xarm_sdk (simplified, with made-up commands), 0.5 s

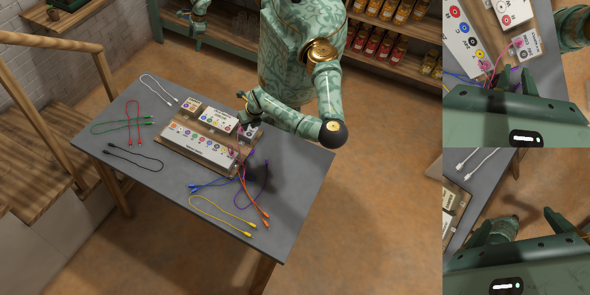R 386 -312 198, 21 -1 -98, -1 -100 1, 110. L 316 238 155, 0 -21 -98, -100 -8 2, 24. Base. Camera 705 1003 1195, -19 -55 -81, -94 33 0
right.set_servo_cartesian([386.0, -312.5, 198.4, 179.6, -12.3, -0.3])
right.set_gripper_position(850)
left.set_servo_cartesian([315.9, 238.4, 154.8, 178.9, -11.9, -85.3])
left.set_gripper_position(184)
base.move(0.0, 0.0, 0.0)

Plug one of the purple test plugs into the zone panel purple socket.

right.set_servo_cartesian([386.4, -312.5, 198.3, 179.7, -12.3, -0.3])
left.set_servo_cartesian([311.3, 287.5, 167.9, 179.8, 18.1, -57.3])
left.set_gripper_position(207)
base.move(0.1, 0.0, 0.0)
